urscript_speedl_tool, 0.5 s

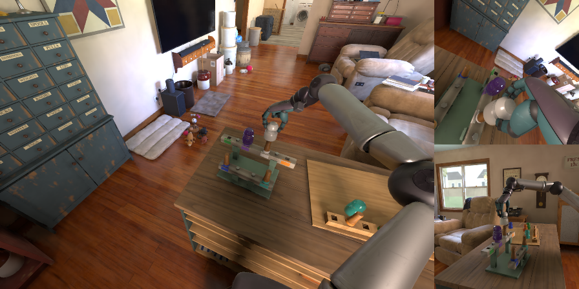R 237 444 575, 0 100 0, -78 0 63, 41, tips 15 20 124, 23 75 125, 6 75 125, -10 43 56, -22 42 51. Base. Camera 735, 0 69 72, 100 0 0

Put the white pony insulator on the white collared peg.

speedl(in_tool([0.003, -0.004, 0.033, -0.03, 0.00, 0.00]), a=5)
rq_move(186)
set_thumb([0.000, 0.000, 0.000])
set_index([0.000, 0.000, 0.000])
set_middle([0.000, 0.000, 0.000])
set_ring([0.000, 0.000, 0.000])
set_little([0.000, 0.000, 0.000])
set_base([0.000, 0.000, 0.000])
